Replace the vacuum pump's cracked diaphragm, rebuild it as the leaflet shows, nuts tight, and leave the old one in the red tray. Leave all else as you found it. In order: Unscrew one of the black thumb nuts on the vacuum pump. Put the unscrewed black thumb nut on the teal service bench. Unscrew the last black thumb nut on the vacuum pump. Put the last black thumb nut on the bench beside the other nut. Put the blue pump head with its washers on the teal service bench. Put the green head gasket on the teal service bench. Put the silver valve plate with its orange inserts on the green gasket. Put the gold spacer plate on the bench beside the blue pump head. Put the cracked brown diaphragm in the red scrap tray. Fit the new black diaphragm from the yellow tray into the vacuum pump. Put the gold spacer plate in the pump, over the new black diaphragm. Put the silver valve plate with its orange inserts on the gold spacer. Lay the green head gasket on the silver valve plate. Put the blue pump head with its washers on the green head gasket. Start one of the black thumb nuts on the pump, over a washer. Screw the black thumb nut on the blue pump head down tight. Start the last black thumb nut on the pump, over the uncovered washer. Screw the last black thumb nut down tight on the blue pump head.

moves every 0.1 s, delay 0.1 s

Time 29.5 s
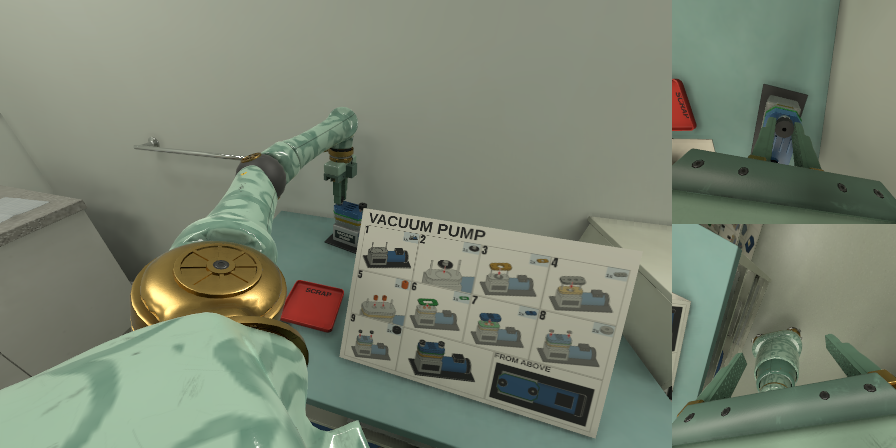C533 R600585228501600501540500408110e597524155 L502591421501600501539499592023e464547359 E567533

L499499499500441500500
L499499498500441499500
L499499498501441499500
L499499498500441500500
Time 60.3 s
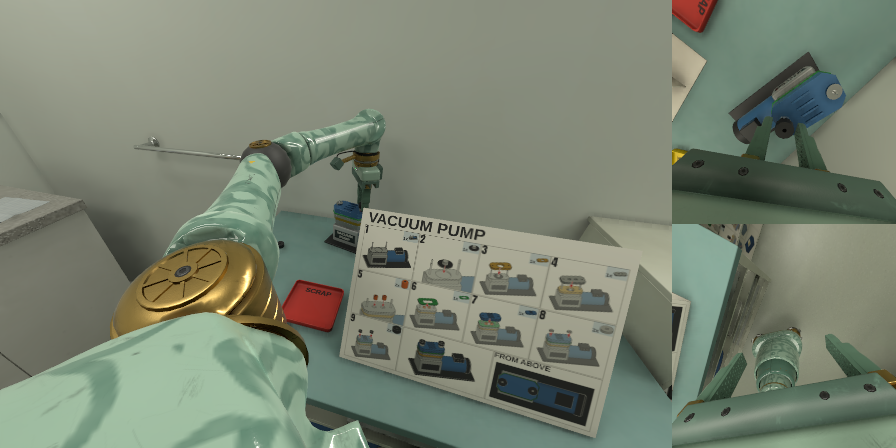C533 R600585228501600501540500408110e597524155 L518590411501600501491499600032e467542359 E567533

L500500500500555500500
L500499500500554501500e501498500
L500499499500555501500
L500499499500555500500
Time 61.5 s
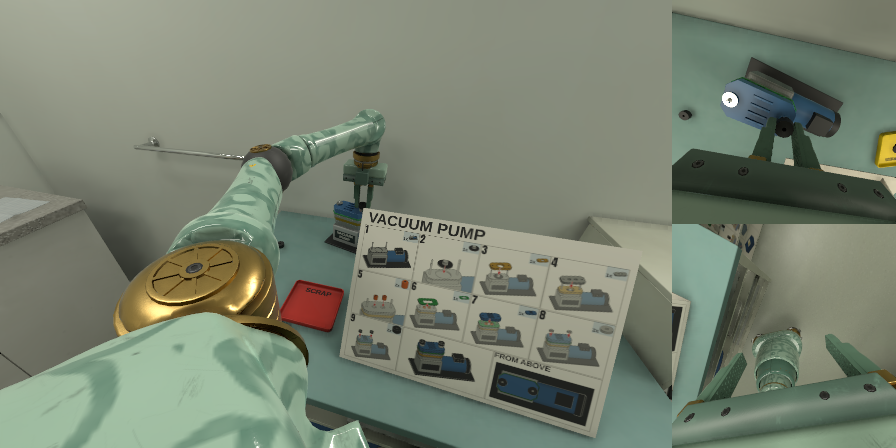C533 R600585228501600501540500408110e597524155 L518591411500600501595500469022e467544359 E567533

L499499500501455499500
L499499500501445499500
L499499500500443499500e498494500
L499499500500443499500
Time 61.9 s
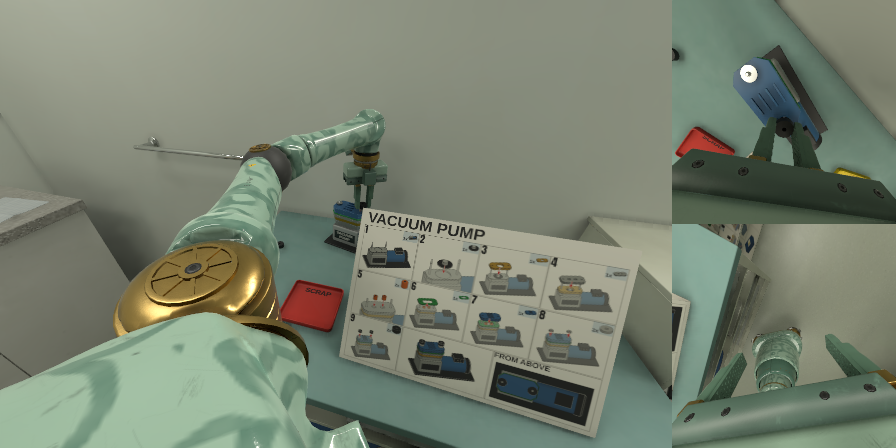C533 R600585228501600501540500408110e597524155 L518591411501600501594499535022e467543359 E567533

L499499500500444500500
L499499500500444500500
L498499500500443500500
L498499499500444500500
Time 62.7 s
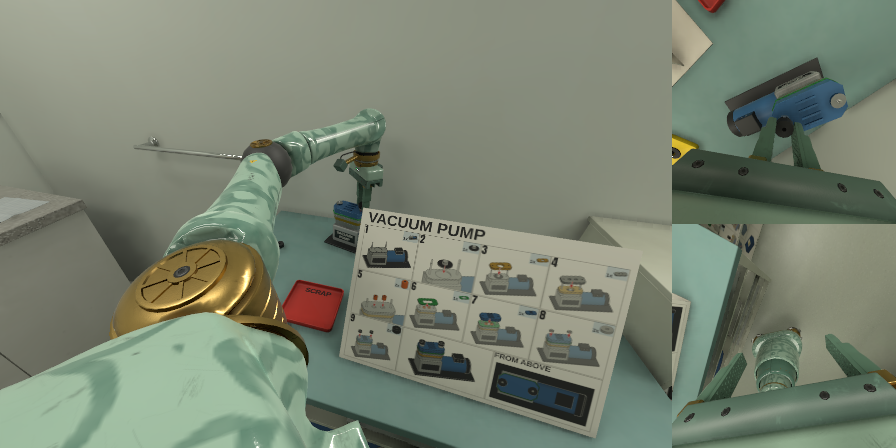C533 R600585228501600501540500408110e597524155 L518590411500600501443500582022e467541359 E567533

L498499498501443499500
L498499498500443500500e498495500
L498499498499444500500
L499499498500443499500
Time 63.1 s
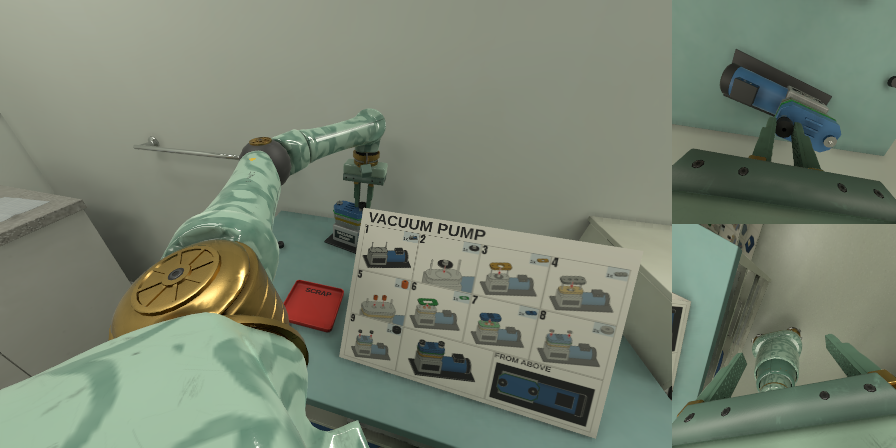C533 R600585228501600501540500408110e597524155 L518590411501600502402500521022e467540359 E567533

L499499498500443499500
L499499498499444499500
L499499498499447500500
L500499498500461500500
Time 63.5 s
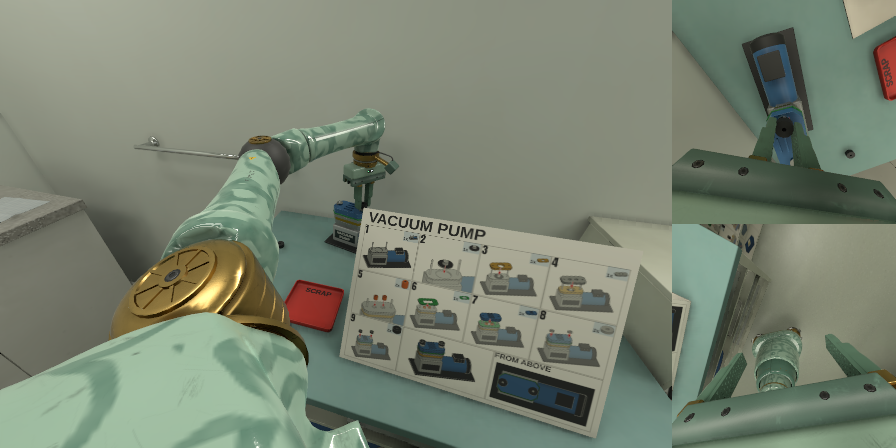C533 R600585228501600501540500408110e597524155 L518590411501600501420502440022e467540359 E567533

L500499499500477500500
L500498499500490500500
L500497499
hold
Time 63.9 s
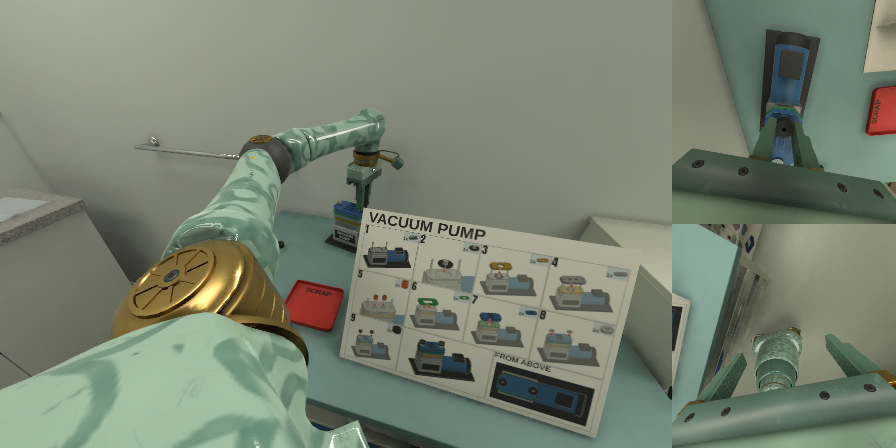C533 R600585228501600501540500408110e597524155 L518590411500600501443501418022e467540359 E567533

hold
hold
L498490499
L496482499500501500500
L486485500500502500500
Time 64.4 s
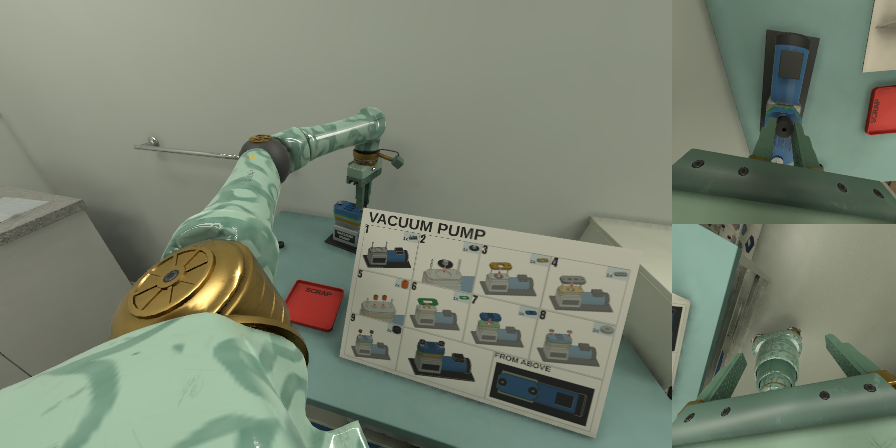C533 R600585228501600501540500408110e597524155 L518588411501600501442501418022e467539359 E567533

L474492502500503500500
L459497504500505500500
L448499504500507500500
L442502504499509500500
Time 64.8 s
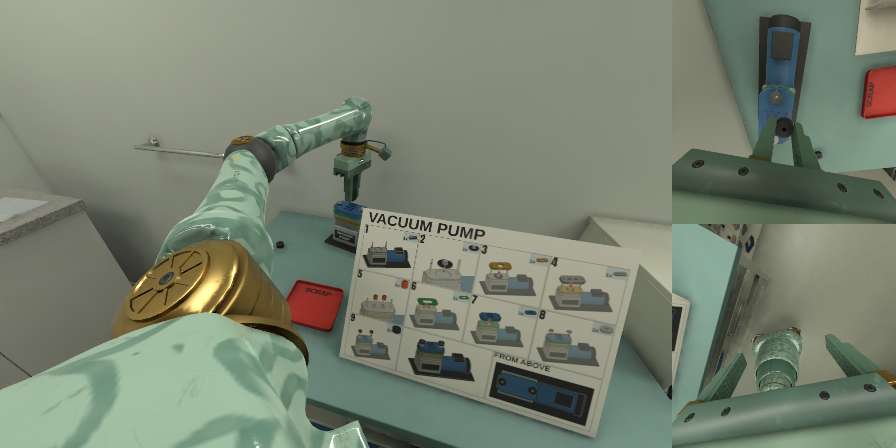C533 R600585228501600501540500408110e597524155 L507584412501600502438502421022e459540358 E567533

L441507504499511501500
L442515504500512501500e467515486
L444522504500513501500
L448529503500513501500
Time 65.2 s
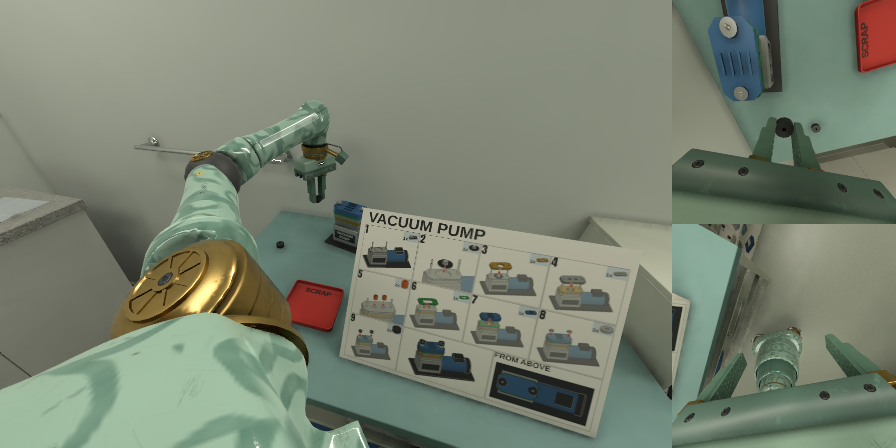C533 R600584228501600501540500408110e597524155 L482588413501600501426502432022e443546353 E567533

L451534503500512500500e479518486
L454536503500511500500e483521487
L455538503500510500500
L458537503501508500500
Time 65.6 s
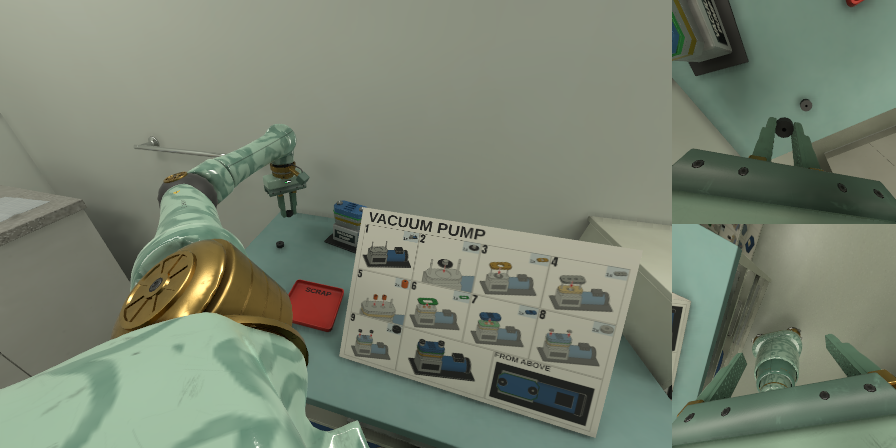C533 R600585228501600501540500408110e597524155 L458605415501600501414501449022e432555346 E567533

L464533503501507500500
L477528502
L489523501501502500500e500509498
L497517500
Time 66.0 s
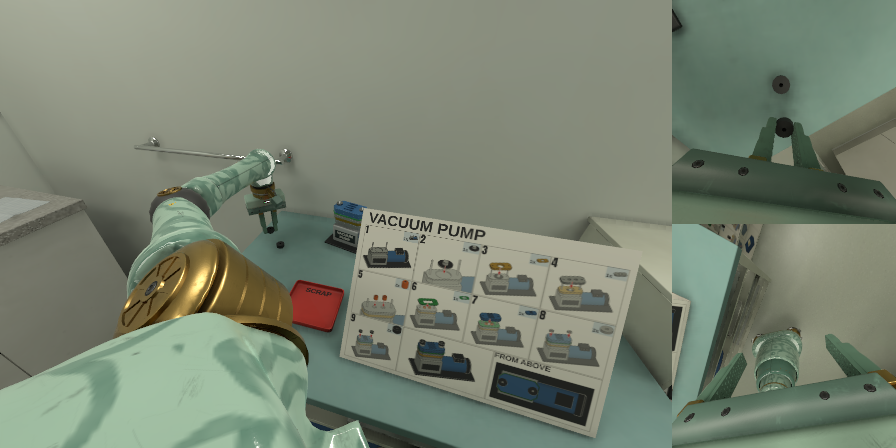C533 R600585228501600501540500408110e597524155 L446618416501600501410501456022e430558344 E567533

L500511500
L500506500500500500500
hold
hold
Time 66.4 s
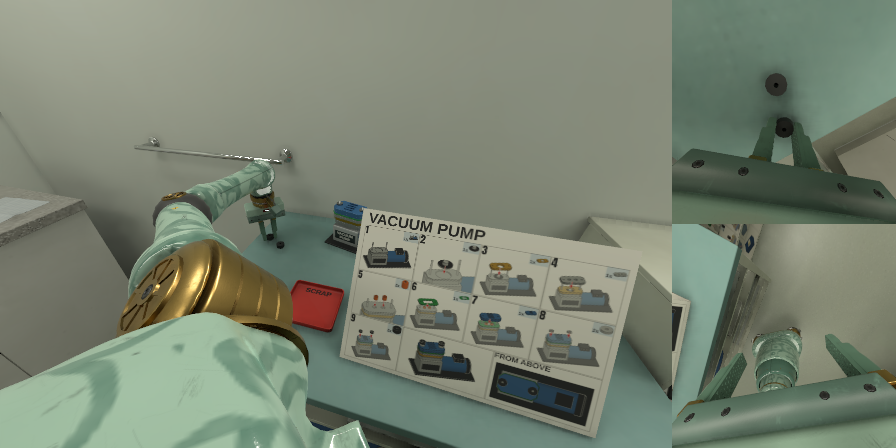C533 R600585228501600501540500408110e597524155 L445624416501600501410501457022e431560344 E567533

hold
hold
L500500499
L500502499
L499504500
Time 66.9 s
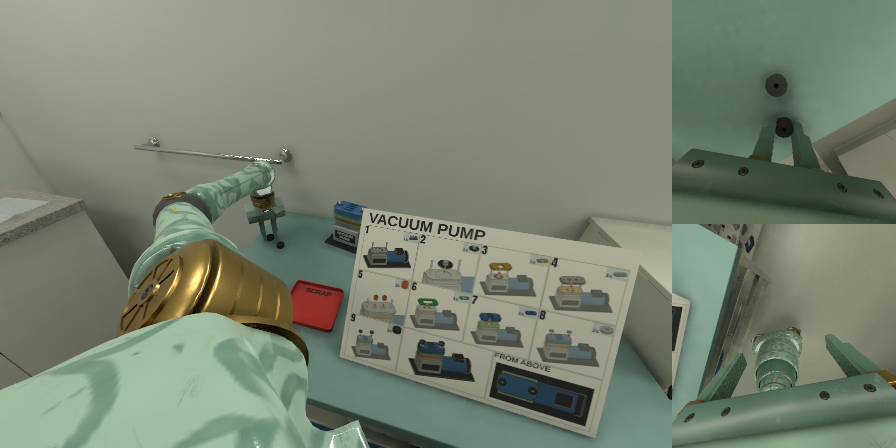C533 R600585228501600501540500408110e597524155 L445624416501600501410501457022e431560344 E567533

L500504500
L500500500
hold
hold
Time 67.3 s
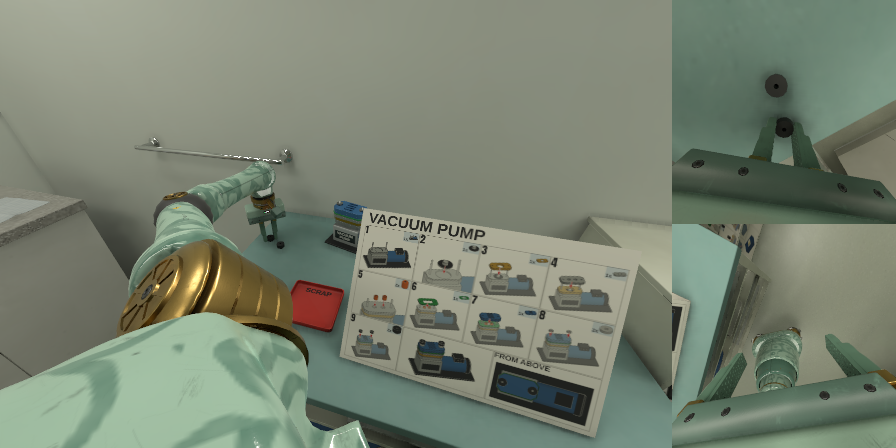C533 R600585228501600501540500408110e597524155 L445625416501600501410501457022e431560344 E567533

hold
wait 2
L499500499500500500514
hold
L500500500
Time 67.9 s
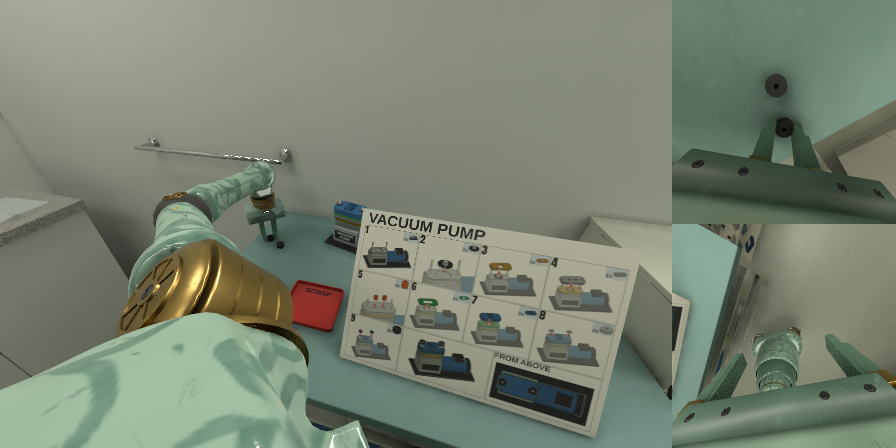C533 R600585228501600501540500408110e597524155 L445625416501600501410501457035e431560344 E567533

hold
L500498500
L500489500500502500500
L501479500500504500500
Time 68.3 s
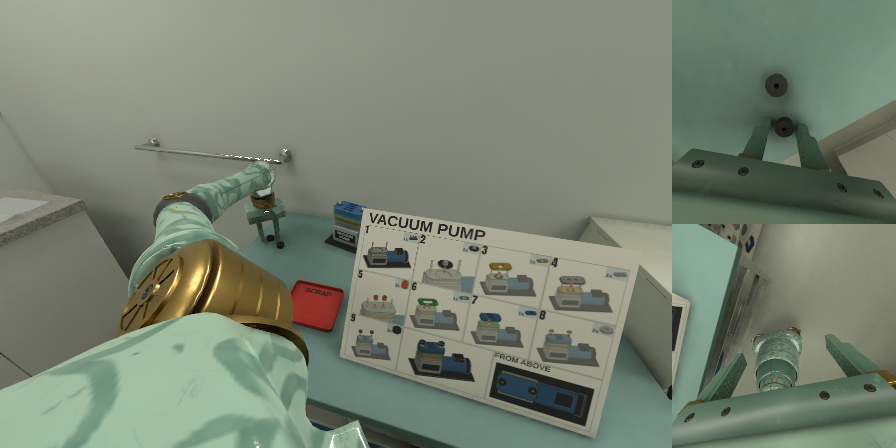C533 R600585228501600501540500408110e597524155 L445623416501600501409501458036e431560344 E567533

L510472499500512500500
L521468499500522501500
L530467500500533501500e508493507
L535467500499541500500e513492510
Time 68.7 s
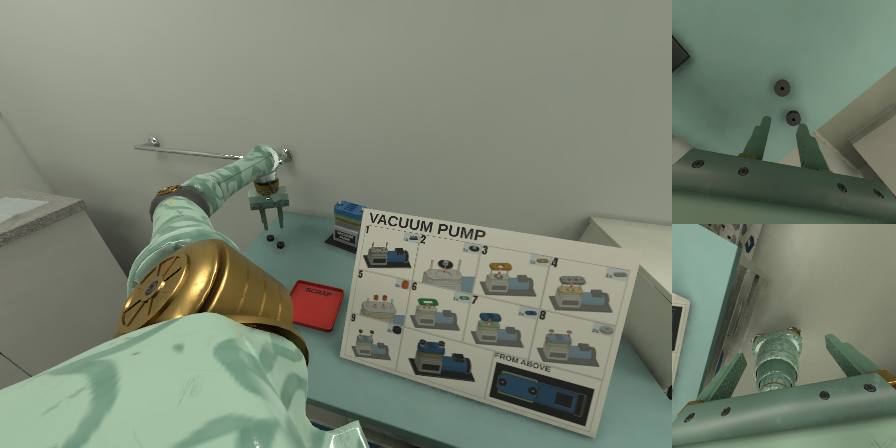C533 R600585228501600501540500408110e597524155 L451612416500600502402501481036e431557345 E567533

L536468500499545500500e514491509
L534469499500546501500e514489510
L533472499500547501500e516490510
L534476500500548501540
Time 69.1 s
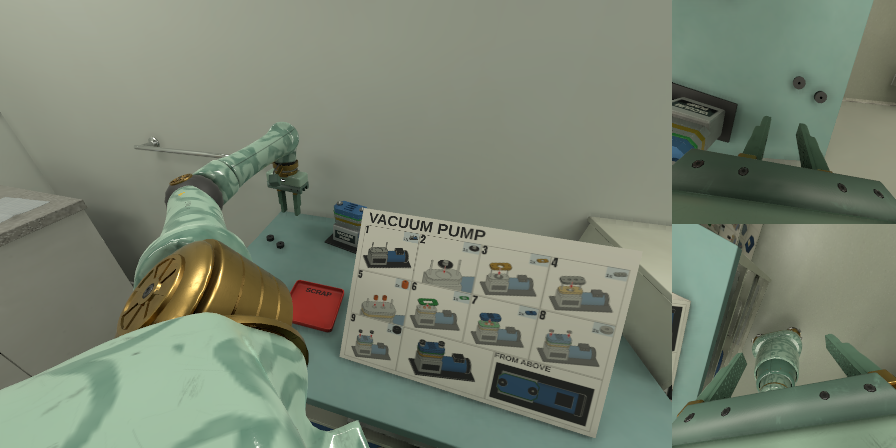C533 R600585228501600501540500408110e597524155 L468596416500600502417500556036e438553350 E567533

L534480500499548500540
L536483499499549500532
L538487499500548500500
L541491499500547500500
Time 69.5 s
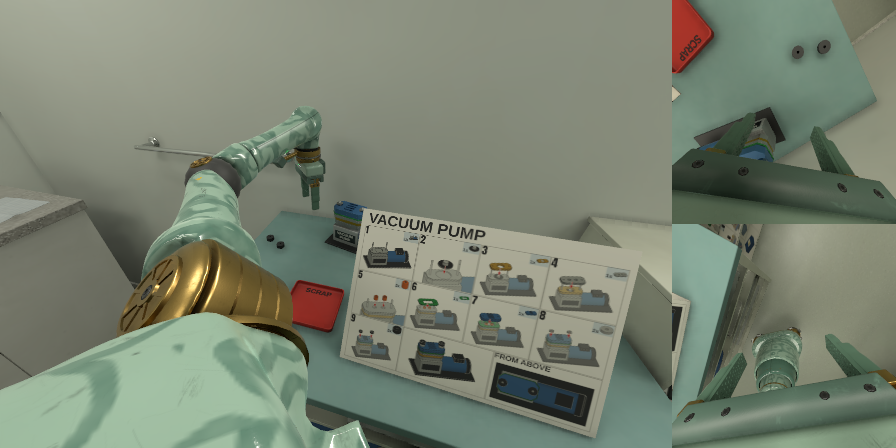C533 R600585228501600501540500408110e597524155 L482589416501600501467499595077e444547353 E567533

L545495500500545500500
L547498500500542500500
L543500499500533500500
L535501499500524500500
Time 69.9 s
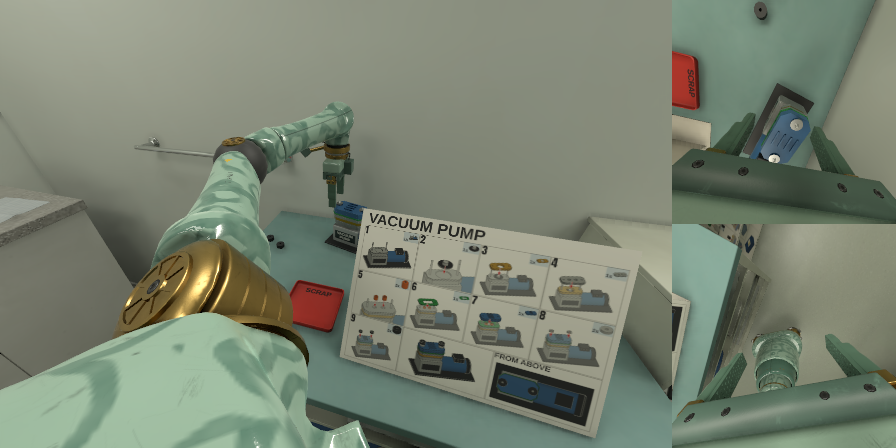C533 R600585228501600501540500408110e597524155 L501588416500600501532499595077e456540357 E567533

L522505499500515499500
L510509500501508499500
L502507500
Re501500500 L500502500e500497500
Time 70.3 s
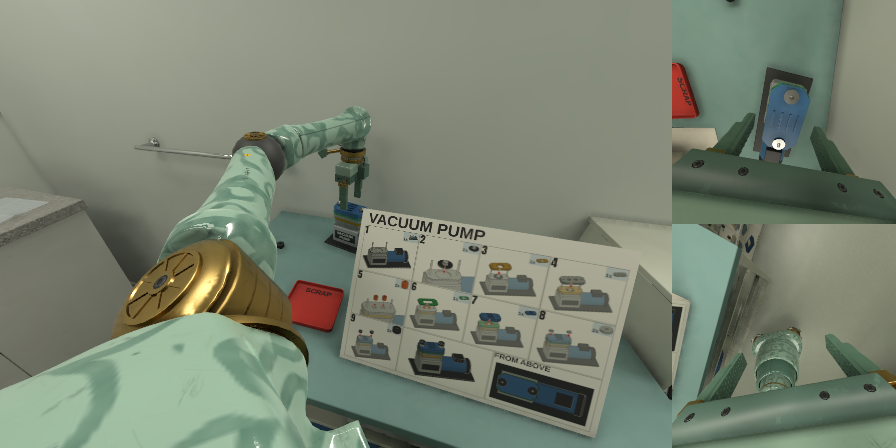C533 R600585228501600501540500408110e597524155 L510591416500600501550499586077e464538359 E567533

hold
L500499500500500500500
L499500500
hold
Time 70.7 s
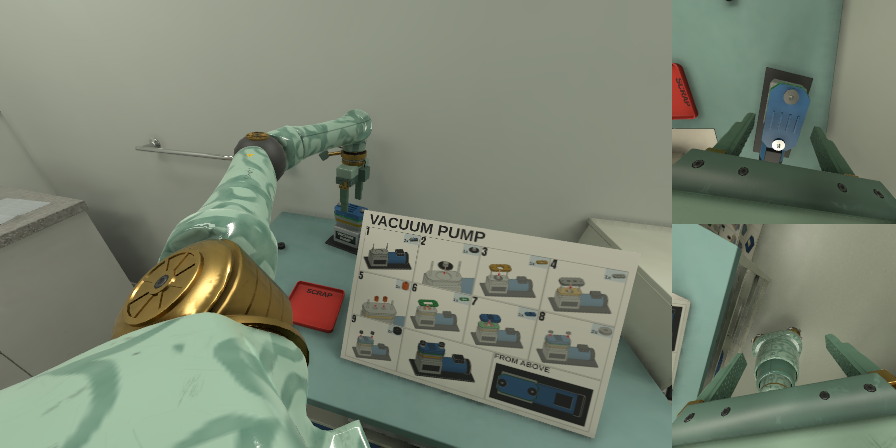C533 R601586228501600501540500408110e598525155 L510591416500600501550499586077e465538359 E567533

hold
hold
hold
L502506498
L503513497
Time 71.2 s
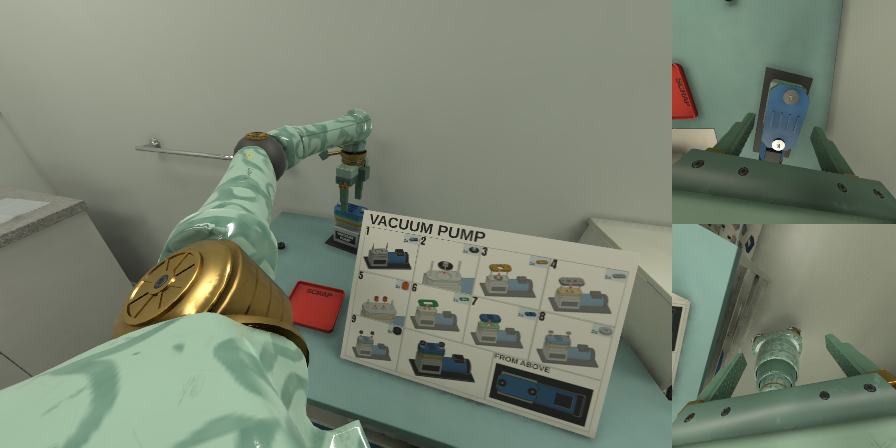C533 R601586228501600501540500408110e598525155 L511592416501600501550498586077e465538359 E567533

L502515498
L501512499
L500506499
L499502499
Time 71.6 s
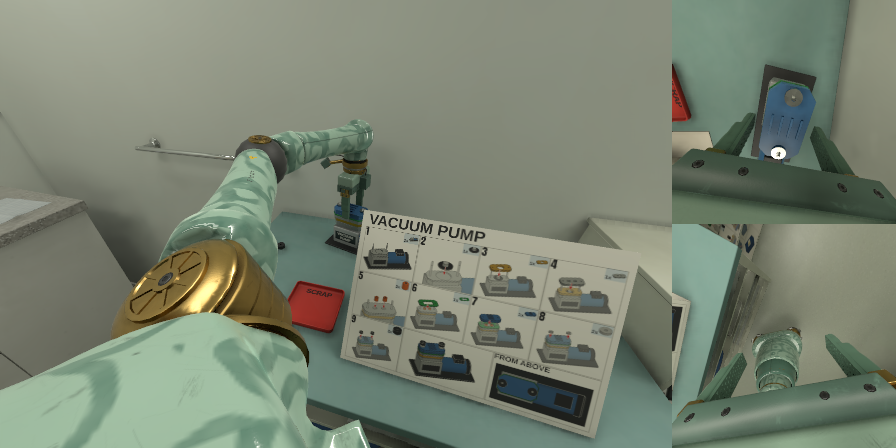C533 R601586228501600501540500408110e598525155 L511598416500600501550499586077e465540359 E567533

hold
hold
L500499500500499500469
hold
hold
